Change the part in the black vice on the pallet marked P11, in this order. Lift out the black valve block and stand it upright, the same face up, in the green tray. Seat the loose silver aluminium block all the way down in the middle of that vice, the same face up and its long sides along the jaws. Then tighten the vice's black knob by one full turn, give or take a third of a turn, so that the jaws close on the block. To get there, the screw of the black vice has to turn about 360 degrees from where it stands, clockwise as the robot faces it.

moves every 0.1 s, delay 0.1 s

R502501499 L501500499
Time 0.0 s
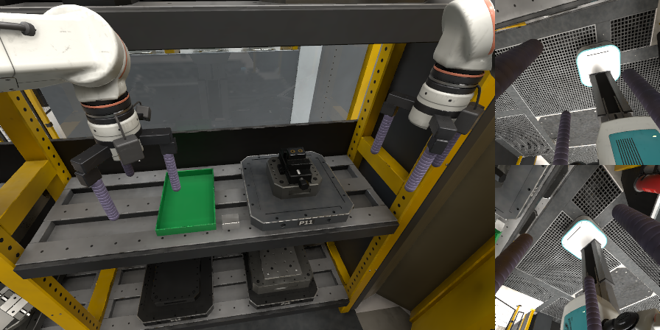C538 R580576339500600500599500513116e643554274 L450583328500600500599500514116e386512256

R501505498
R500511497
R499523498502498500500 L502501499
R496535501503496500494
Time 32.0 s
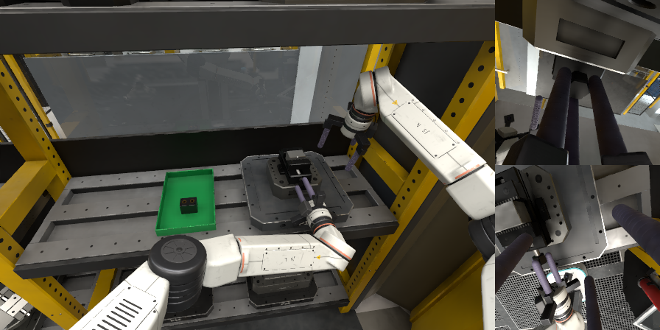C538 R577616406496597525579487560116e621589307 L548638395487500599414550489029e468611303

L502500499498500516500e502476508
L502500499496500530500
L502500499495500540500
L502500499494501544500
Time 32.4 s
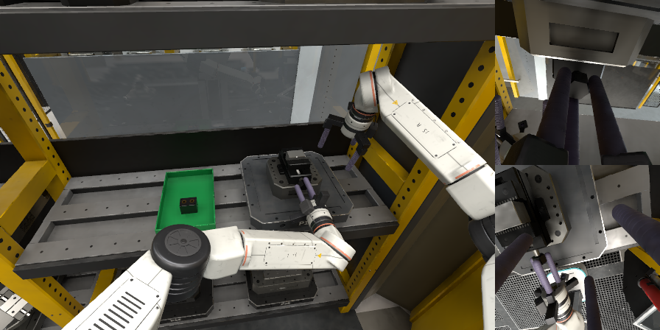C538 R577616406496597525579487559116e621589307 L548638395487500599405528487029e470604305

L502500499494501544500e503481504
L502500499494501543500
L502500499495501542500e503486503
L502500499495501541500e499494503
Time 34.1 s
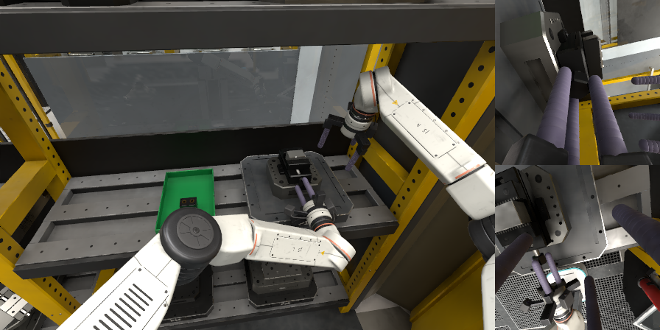C538 R577616406496597525579487560116e621589307 L548638395487500599500400500029e475594306

hold
L501501500
L501501499
L502501494e493502502
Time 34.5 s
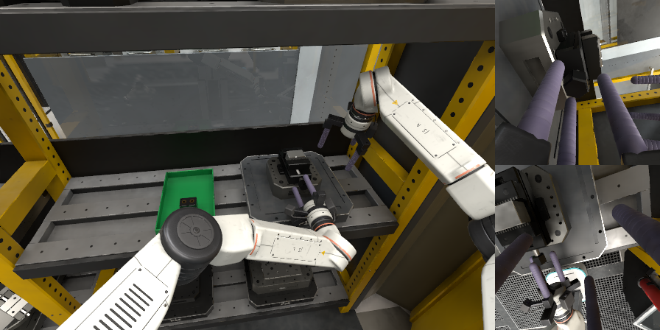C538 R576616406496597525579487560116e621589307 L548638395487500599500400500052e475593306

L503501486500500500519e490503502
L504501475e490503503
L506500467501500500540e491504502
L507500463501500501540e492508501
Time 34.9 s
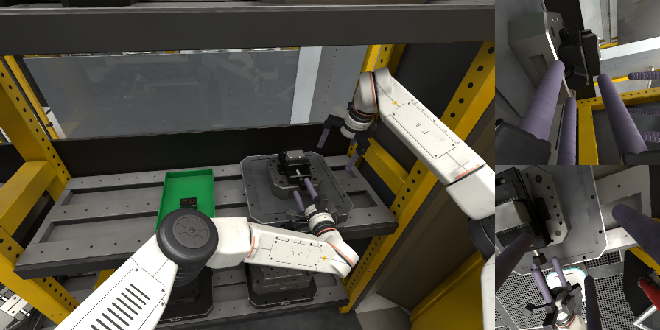C538 R576616406496597525579487560116e621589307 L549638389487501599500400501053e473595306

L505500467501500501540e493508501
L504501476500500500523e494507501
L503501486
hold
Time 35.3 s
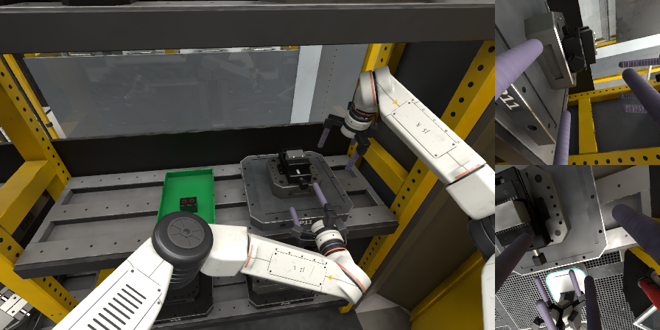C538 R576616406496597525579487560116e621589307 L551638376488500599501400500116e471598306

L502501498
hold
hold
hold
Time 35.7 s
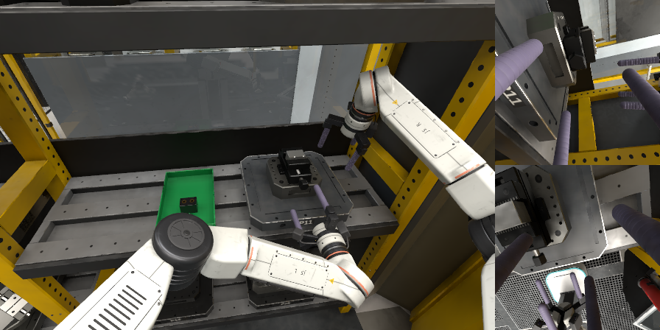C538 R576616406496597525579487560116e621589307 L551638374488500599501400500116e471598306

hold
hold
hold
hold
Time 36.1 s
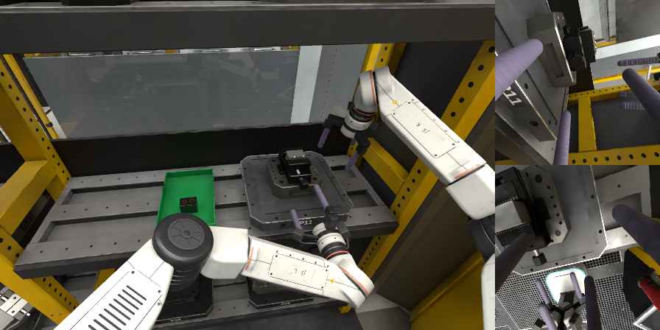C538 R576616406496597525579487560116e621589307 L551638374488500599501400500116e471598306

hold
hold
hold
hold
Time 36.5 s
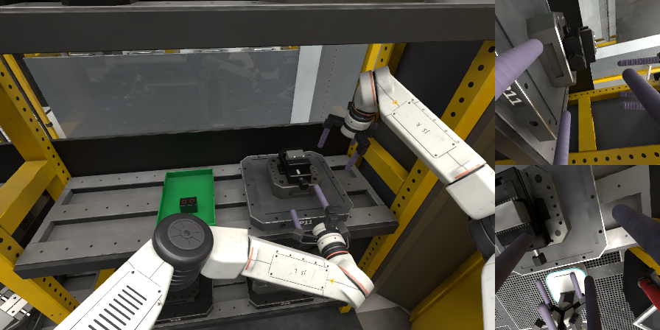C538 R576616406496597525579487560116e621589307 L551638374488500599501400500116e471598306

done
